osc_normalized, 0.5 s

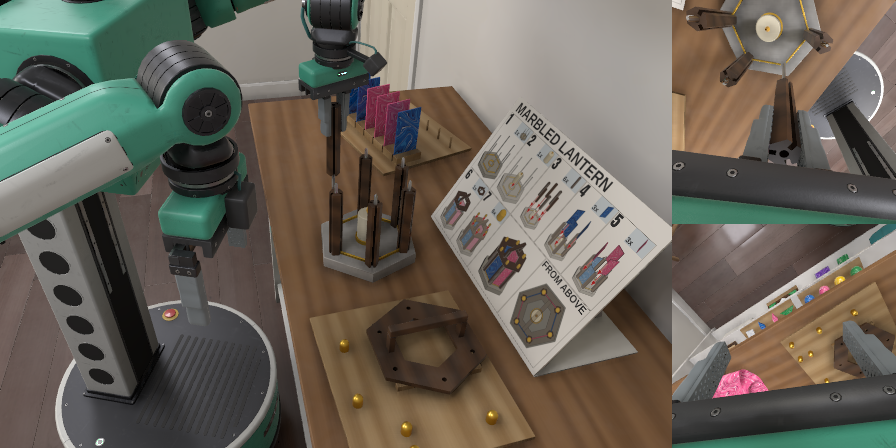R 400 -418 322, 0 0 -100, 0 100 0, 110. L 439 38 257, 0 1 -100, -72 -70 0, 22. Base. Camera 599 -825 740, -14 77 -63, 98 18 1

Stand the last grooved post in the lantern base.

[0.000, 0.000, 0.000, 0.000, 0.000, 0.000, -1.00, -0.008, 0.004, -0.602, -0.008, -0.001, 0.000, 1.00, 0.000, 0.000, 0.000]
